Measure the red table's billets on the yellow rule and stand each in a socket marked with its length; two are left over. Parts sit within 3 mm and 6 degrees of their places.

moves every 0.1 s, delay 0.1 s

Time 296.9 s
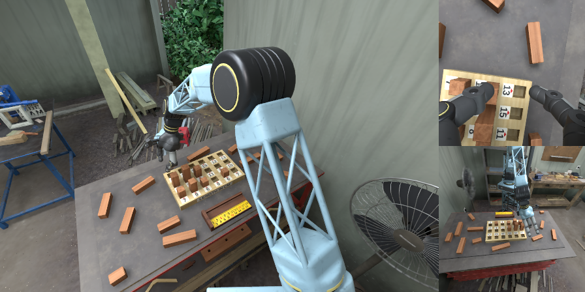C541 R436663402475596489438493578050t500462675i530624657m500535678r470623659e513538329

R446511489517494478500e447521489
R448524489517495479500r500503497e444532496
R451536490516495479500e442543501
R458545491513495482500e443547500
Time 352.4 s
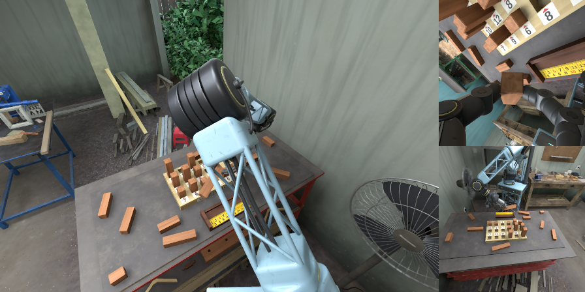C541 R500652390441571462580556480025t500474675i530601674m500522678r470601674e498544326

R462458530534460522500e513491499
R462478530533461522500e508502509
R463493530532463521500e504510515
R464498529531464521500e503513518
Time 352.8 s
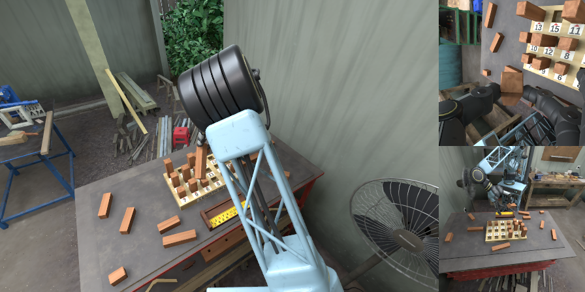C541 R484633403441571462550569553025t500474675i530598676m500522678r470598676e503540324

R465501528531464521500e502515520
R465502529531464521500e501516521
R465504529531464520500e500518521
R465506528531465520500e499521522
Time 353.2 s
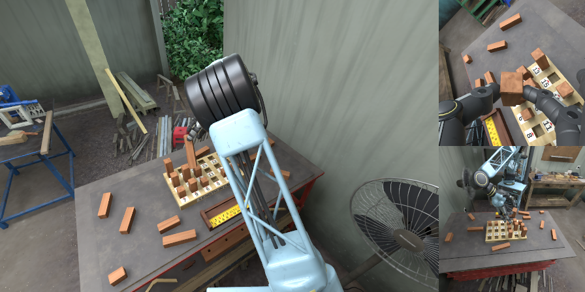C541 R469632414440570462492542590025t500474675i530598676m500522678r470598676e504545331

R471518523526471517500
R481534515517481511500
R491547508508491506500
R498554503e493521515
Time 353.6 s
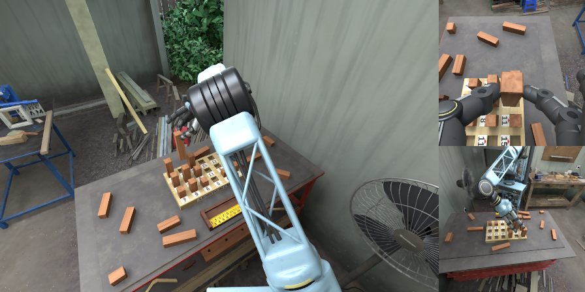C541 R457638423440570462448503585025t500474675i530598676m500522678r470598676e503554340

R501547501e492518511
R500531500
R501514500
hold
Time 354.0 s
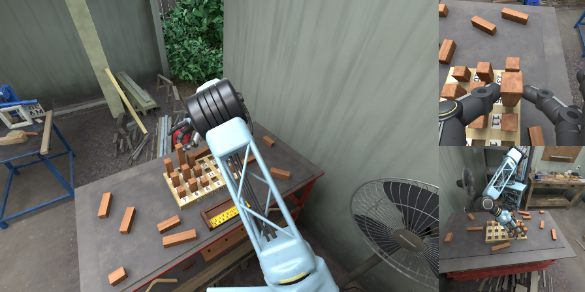C541 R457656424440570461446500584025t500474675i530598676m500522678r470598676e500561345

hold
R500500499
hold
R498500499
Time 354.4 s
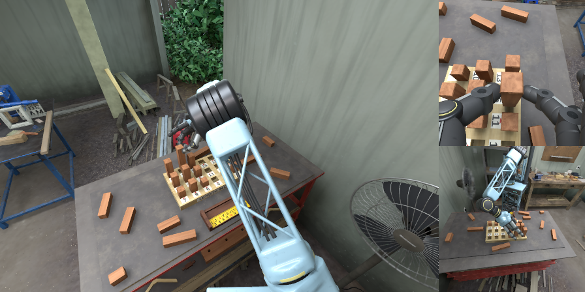C541 R457658424440570462446500584025t500474675i530598676m500522678r470598676e500561345

R494500497501501500500
R492502496
R496503497
R500505500
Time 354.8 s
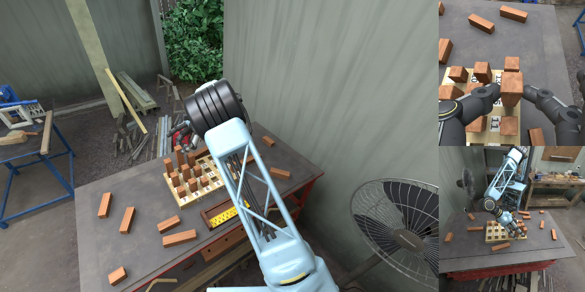C541 R455658423439570463447499585025t500474675i530598676m500522678r470598676e499561344

R501505501
R500505500
R500505500
R501507500
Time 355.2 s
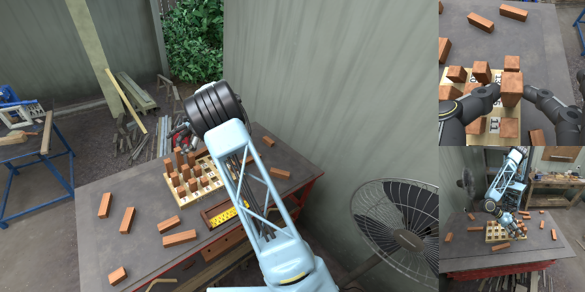C541 R455660423439570463447499585025t500474675i530598676m500522678r470598676e499561344

R501508500
R500507500
hold
hold
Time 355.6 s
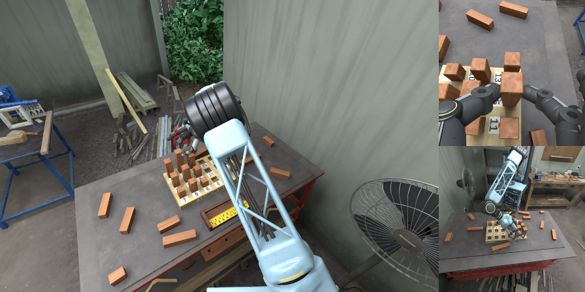C541 R455664423439570463447499585025t500474675i530598676m500522678r470598676e499563345

hold
hold
R500506499t500520493m500470487
R500512499t500507498m500489497
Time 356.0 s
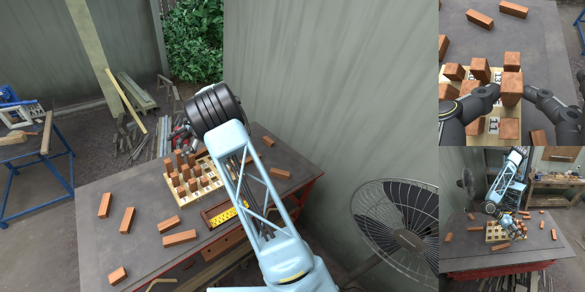C541 R455664423439570463447499585025t500474675i530598676m500522678r470598676e499563345

R501510500t500499500m500500501
Rm500501500
Rt500499500
Rm500500499
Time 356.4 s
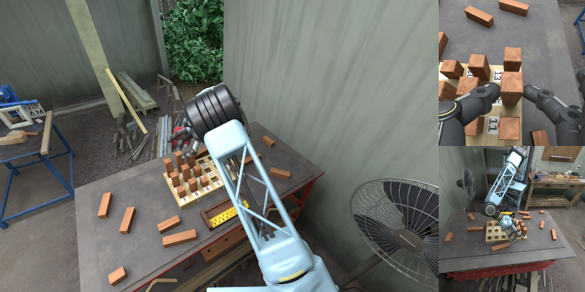C541 R455667423439570463447499585029t500472675i530598676m500525679r470598676e499564346

R500499500t500497500m500501499
R500496500501500500500t500492500i500509495m500507499r500509495e497499497
R502495501t500488500i500515491m500512500r500515491e498498497
R508495503503498500500t500492500i500519487m500509500r500519487e501497499
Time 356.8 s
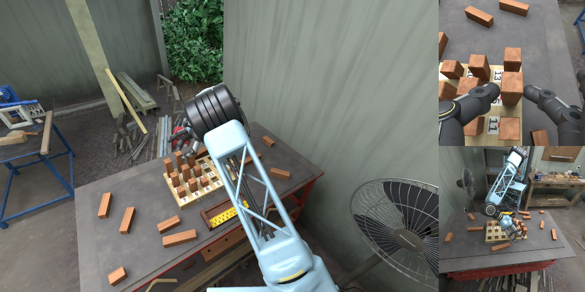C541 R455666423439570463447499585034t500469676i530600675m500527678r470600675e498564346

R524496512509494500500t500497500i500517488r500517488e508496502
R541497521515490500500i500512491m500501500r500512490e514496505
R554498529520487500500i500507494r500507494e519496507
R561499532522485499500i500503497r500504497e521496508
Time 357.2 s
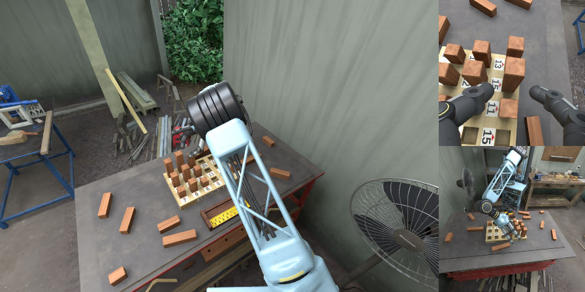C541 R464665428442574467441489580050t500462676i530621660m500536678r470621661e501562346

R563499533523483498500i500502498e521497509
R563499533523483497500i500505496r500501499e522498509
R563499533522482497500e522500509
R563499533521482496500i500503497e523501510
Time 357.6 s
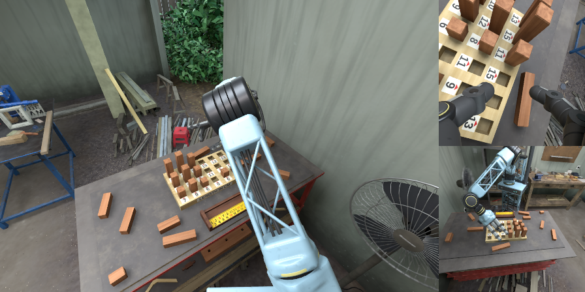C541 R489665442449583480424467557050t500462676i530622659m500536678r470624657e510561350

R563499534521482495500e523501510
R563500533521481494500e523502509
R563500533521481493500e523503509
R562499533520481492500e524503509
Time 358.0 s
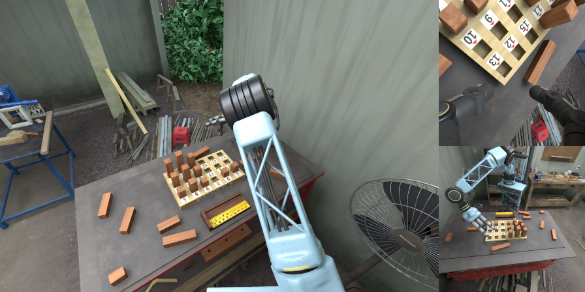C541 R515665456457590493411460523050t500462676i530625657m500536678r470624657e520562355

R562498533519480492500e525505510
R563499533519480491500e526506510
R563501533518480490500e526508510
R562504533518480489500e527510511
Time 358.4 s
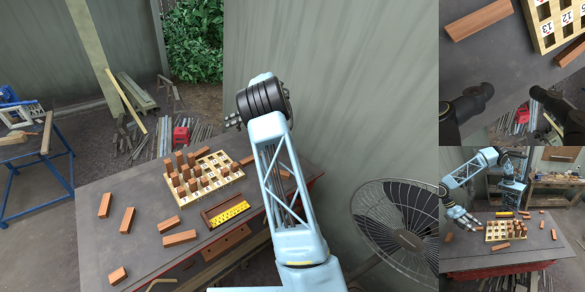C541 R541665470467594507406468486050t500462676i530625657m500536678r470624657e531565359

R562515534517480489500e527517513
R560529532516481489500
R550544527514485490500
R537548520511489492500
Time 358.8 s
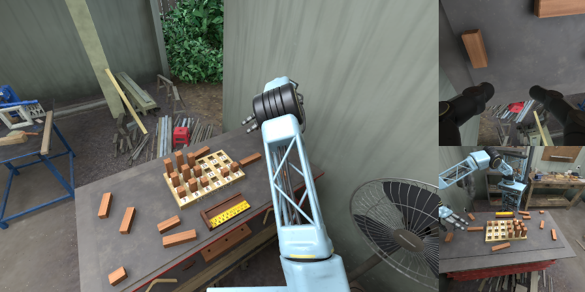C541 R567670484476595521412488454050t500462676i530625657m500536678r470625657e543573366

R519538511506494495500
R507523504
R499509500501500499500
hold
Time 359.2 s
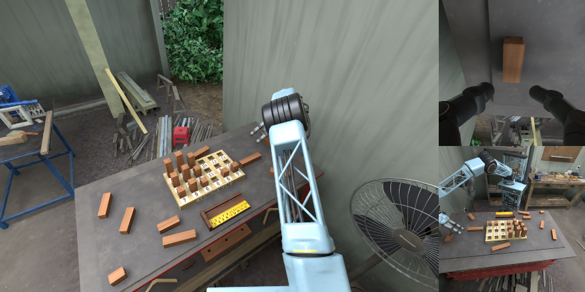C541 R577686490481594528417499444050t500462676i530625657m500536678r470625657e550581370

hold
hold
R500505500t500503500m500497500e497504501
R500511500500501500500t500507500m500494500e497507503
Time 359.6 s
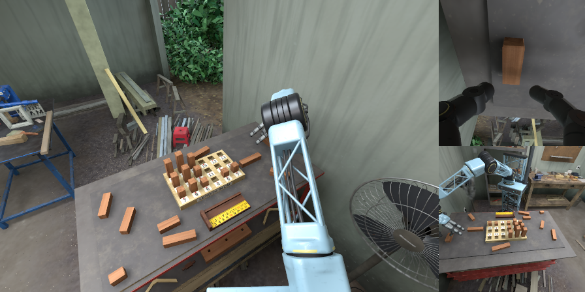C541 R577686490481594528417500444050t500463676i530625657m500536678r470625657e549580370

R500520501t500510500m500491500e499510504
R500523501t500511500m500489500e501511505
R501522500t500502499i500499501m500496499e501510504
R500515500t500512496i500495505m500482494r500495504e501507503
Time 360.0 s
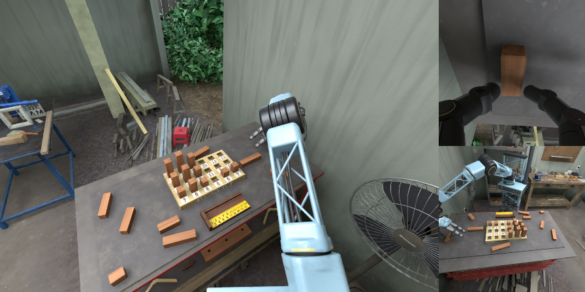C541 R577695490481594528416500445030t500472676i530625657m500526678r470625657e549584371

R500507499t500502500i500500501m500497500r500500501e500503501
Rt500513496i500496503m500481494r500497503
Rt500524491i500496504m500466485r500494505
Rt500530487i500492506m500457477r500492506
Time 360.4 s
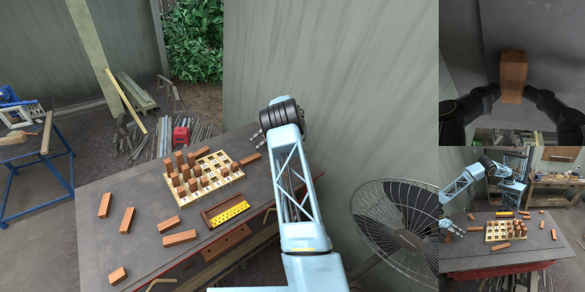C541 R577697490481594529416500445027t500474675i530620661m500524677r470622659e549586372

Ri500493505m500458478r500492506
Ri500492506r500492506
R500500499i500492505m500457478r500492505
R500495499500501500500i500492505r500492505
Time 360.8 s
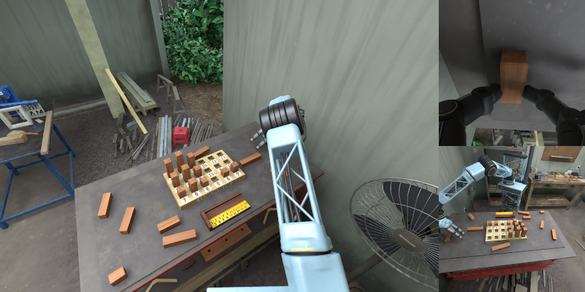C541 R577697490481594529416500445025t500475675i530611668m500523677r470612667e549586372

R498485497499503501500i500495503r500492505
R492462488497512504500i500494503r500492505
R485443477493522507500r500492505e478459479
R479439467490532510500i500495502r500494503e469456475
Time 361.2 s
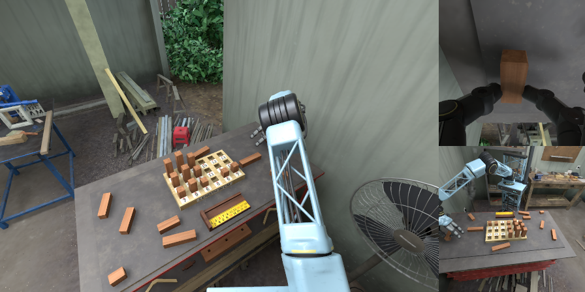C541 R575687487481594528411496455025t500475675i530603673m500523677r470602673e547581369

R475450461488538512500i500495502e466459473
R473464458486541512500i500495502r500498501e467465473
R472478456485543512500i500496502r500497501e467473476
R472491456484544511500e467479478
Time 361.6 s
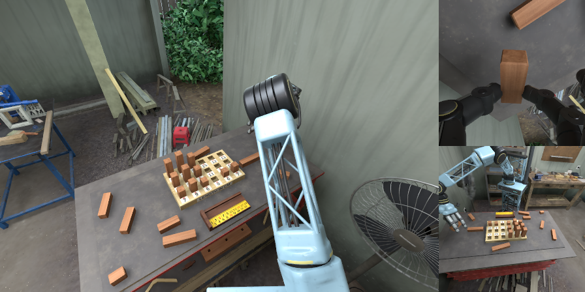C541 R565668471480595523403477509025t500475675i530597675m500523677r470597675e534563359

R472498457484543510500e467484480
R472499457485543510500e468486480
R472500457485543509500e469488479
R473500458485542508500e469490479
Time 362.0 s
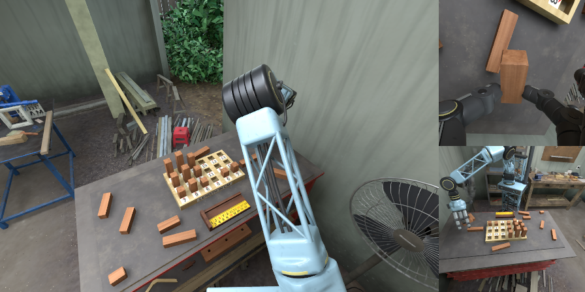C541 R554667453478596517432473568025t500475675i530595676m500523677r470594676e521555349

R473500458484542507500e470491479
R473500458484542507500e470492479
R472500458484542506500e470493478
R473501458484542505500e470495478
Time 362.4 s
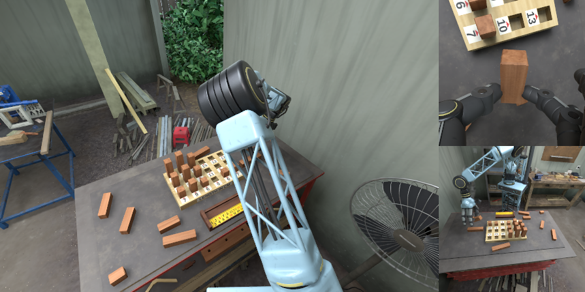C541 R543667436476597510486486598025t500475675i530595676m500523677r470594676e509550340

R473501458484541504500e471496477
R474500459484541504500e472497477
R473500460484541503500e473498476
R473500460484540502500e473499476
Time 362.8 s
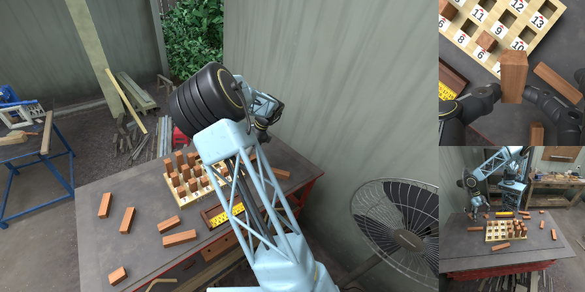C541 R532667418475597504545508589025t500475675i530595676m500523677r470594676e497548330

R474500460484540502500e473500476
R474500460484540501500e473501475
R474501460483541500500e473503474
R473500460483540500500e473504473
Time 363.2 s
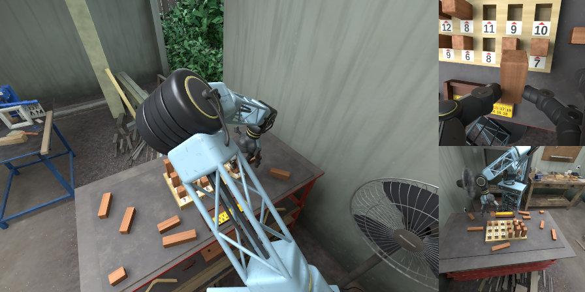C541 R522667402474596497585525546025t500475675i530595676m500523677r470594676e485547319

R474500460483540499500e473505473
R475500461484539498500e474505473
R475501461484538498500e474507473
R475503462483538497500e475509473
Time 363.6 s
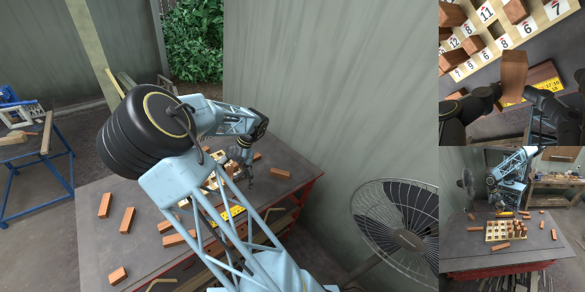C541 R511667385472596491596526486025t500475675i530595676m500523677r470594676e474549307

R475505461483538496500e475512473
R475513461483539496500e473516475
R474528460483540495500e470524480
R478543466485534496500e472531492
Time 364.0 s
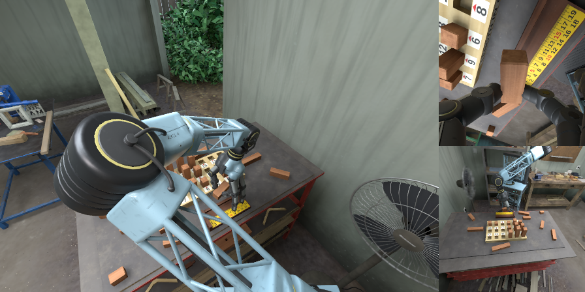C541 R501671369471595485573512433025t500475675i530595676m500523677r470594676e463553295

R486551479490521497500e478533507
R495546492495509499500e486528516
R500531499e492519514
R500516500e497509508
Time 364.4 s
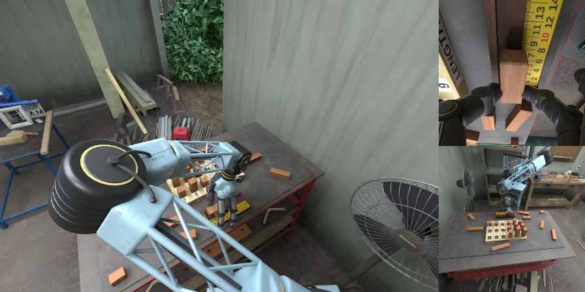C541 R496690360470594481552499415025t500475675i530595676m500523677r470594676e454566295

hold
hold
hold
hold
hold
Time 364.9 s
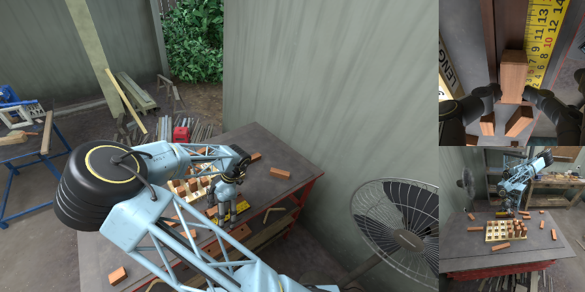C541 R496692361470594481553500415025t500475675i530595676m500523677r470594676e453568297

R495501500500500499500t500523491m500464483
R491501500t500509497m500485495
R492501500500500499500t500499500m500500501
R497500500m500501500
Rt500499500
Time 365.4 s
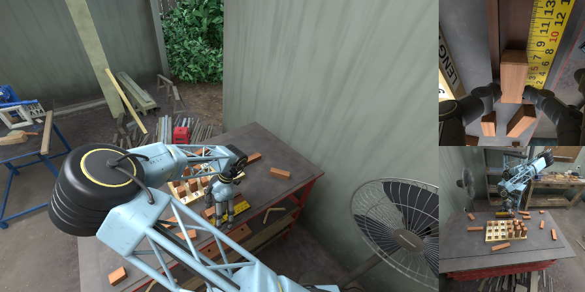C541 R493693361471594481553499415027t500474675i530595676m500524678r470594676e452568296

R501500500500500501500m500500499
R504501502498500504500t500498500m500501500
R509501505495500508500t500497500m500502500e513502532
R515502509492500513500t500497500e515513549
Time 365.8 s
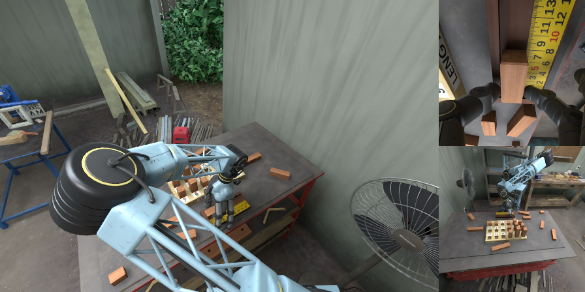C541 R494693361470593480553499415031t500472675i530595676m500526677r470594676e453568298

R518503510490500516500t500499500i500504498r500504498e517527560
R519504511490500518500t500499500i500516491m500502500r500516492e519535564
R517503510491500517500t500498500i500517491r500517491
R514502508493501514500i500516490r500516490e536503548
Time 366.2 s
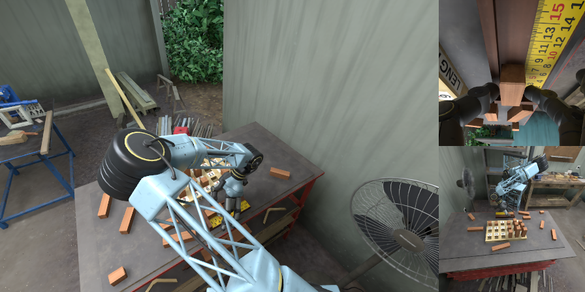C541 R500694364452582469553499415035t500470675i530600674m500528678r470600674e459577319

R510501504495501509500t500498501i500515489r500513490e532493532
Ri500512491r500512490
R500500500i500508493m500501500r500509493
R499500500500499500500i500504497r500506496
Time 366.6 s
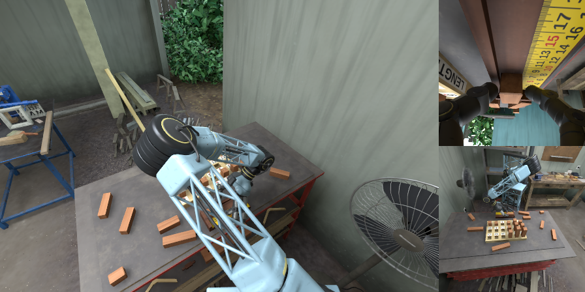C541 R503694366441572464552500415038t500468676i530621661m500529678r470619662e470577333

Ri500502498
Rt500501500
R500499499500500501500t500504500m500497500e504496501
Rt500505500m500496500r500501499e509492504
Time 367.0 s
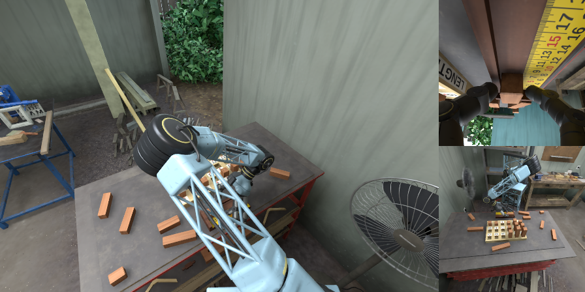C541 R503694367441572463553500415039t500468676i530624657m500530678r470624658e470577333

R501499500499500501500t500505500m500496500e509492504
R500500500499500501500t500505500m500496500
Rt500505500m500496500
Rt500501500m500499500
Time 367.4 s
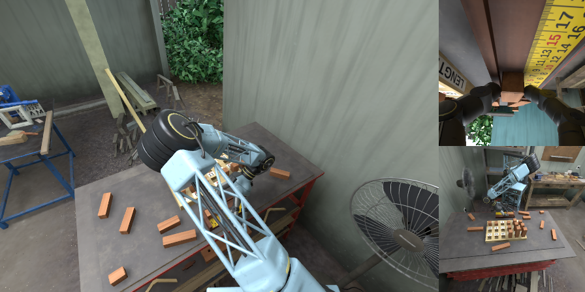C541 R503694366440571463553500415031t500473676i530624657m500526678r470623659e473575334

Rt500512495i500496503m500481493r500499500
Rt500523490i500493506m500465484r500496503
R501496500t500530486i500492506m500457477r500493506e506491499
R501490501i500492506r500494505e510484497
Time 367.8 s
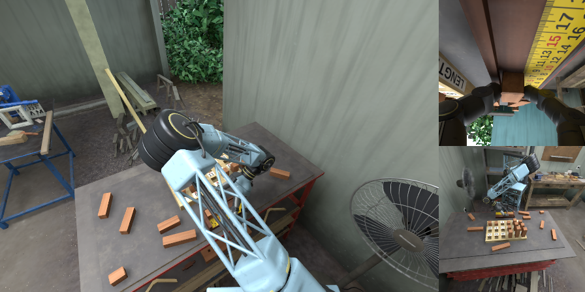C541 R503694366440570463553500415026t500475675i530621660m500524677r470619662e473575334

R502473504505495502500t500529487i500492506m500456477r500495504e512474490
R502454509510488506500i500492505r500495503e513465483
R501439515519478511500i500492505r500496503e520455479
R501433521526469516500i500492505r500498501e528452478
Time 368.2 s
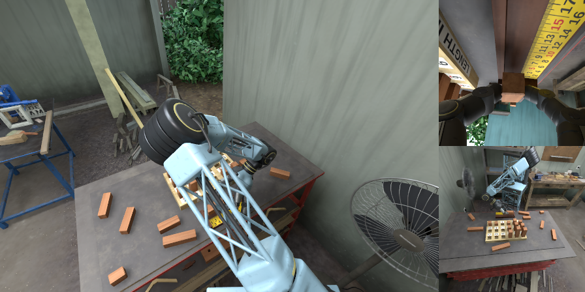C541 R504684368440571463559508419025t500476675i530611667m500524677r470610669e478565331

R499441524531464519500i500492505e531459484
R499457525531462520500i500492504e529471493
R498475525531463520500i500491504e526483503
R498489524530464519500e522492509
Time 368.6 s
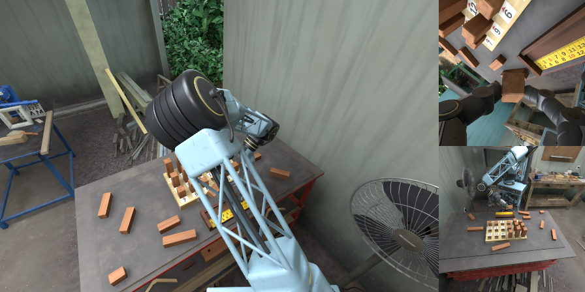C541 R503660378440571463580550467025t500476675i530601673m500524677r470604673e489548324

R499497523529466518500e519497512
R499500523529467518500e518499513
R499501523529467518500e518500513
R499500522529466518500e518500513
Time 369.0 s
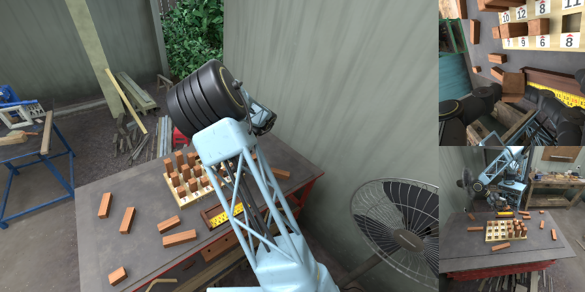C541 R503658387440571462564571531025t500476675i530596675m500524677r470603673e497546328

R499499522529466518500e517501513
R499499522529466518500e516502513
R499500522529467518500e516503513
R499503523529467518500e516505514
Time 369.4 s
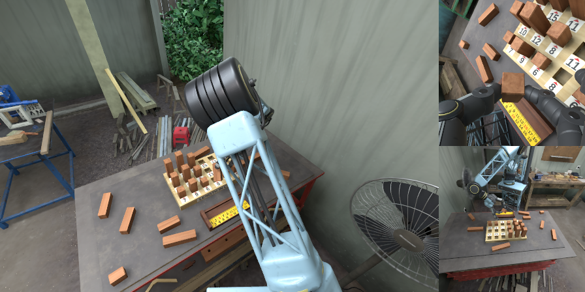C541 R502658396440570461518558579025t500476675i530595675m500524677r470603673e504547333

R499511523529468518500e514509517
R499519521527469517500e512513519
R499530517523473514500e509518522
R500538514518479511500e506521522
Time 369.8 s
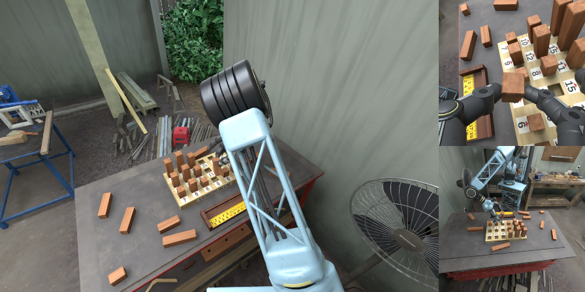C541 R501662406440570462465521592025t500476675i530595675m500524677r470603673e510550341

R500534508511488507500e502518517
R500522503
R500508500
hold
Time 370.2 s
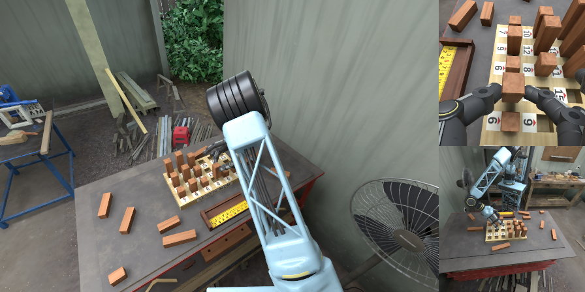C541 R501675409440570461446500584025t500476675i530595675m500524677r470603673e511558348

hold
hold
hold
R500500500
R498500498502500500500
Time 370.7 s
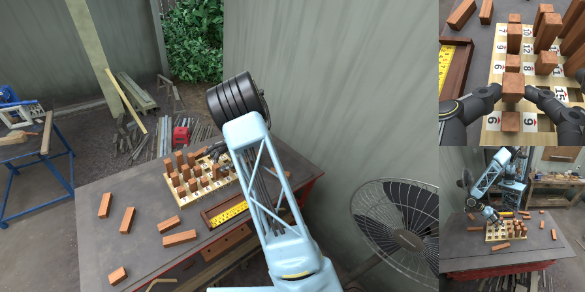C541 R501675410440570462447500585025t500476675i530595675m500524677r470603673e511558348

R494501495504501501500
R493501494504502501500
R496503496
R499505499
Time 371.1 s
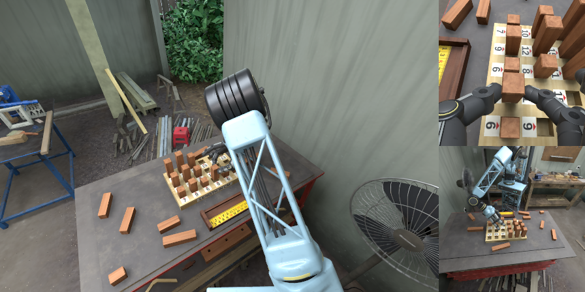C541 R499676408438571466448496585025t500476675i530595675m500524677r470603673e511556346

R500505500
R500505500
R500505500
R501507500
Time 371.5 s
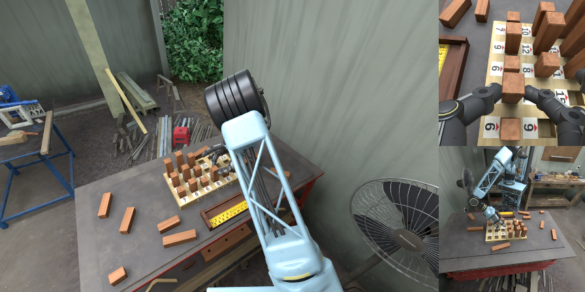C541 R499678408439571466448496585025t500476675i530595675m500524677r470603673e511556346

R501508500
R500507500
R500504500
hold
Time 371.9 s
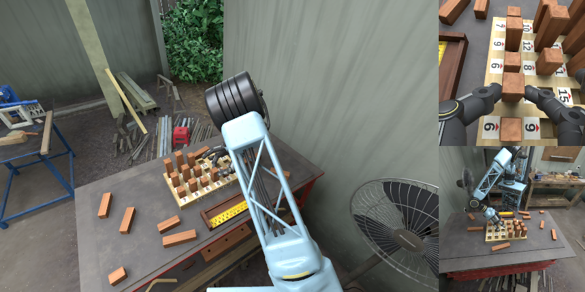C541 R499681408438571466448496585025t500476675i530595675m500524677r470603673e511558347

R500500500
hold
R500503500t500516494m500474489r500503498
R500509500t500502500m500497500r500501500e496506503
R500511500t500499500m500500501
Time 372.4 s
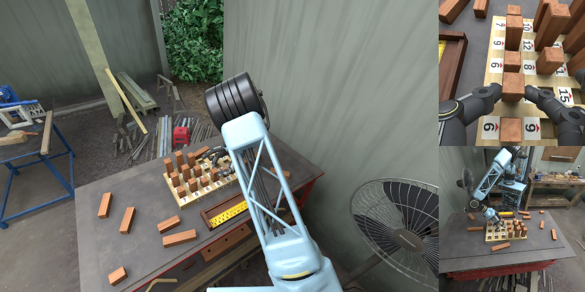C541 R499682408439571466448496585026t500476675i530595675m500525677r470602674e511558348

Rm500500499
R501501500t500499499m500500499r500501500
Rm500500499
R500497500t500495500i500504498m500504500r500502499
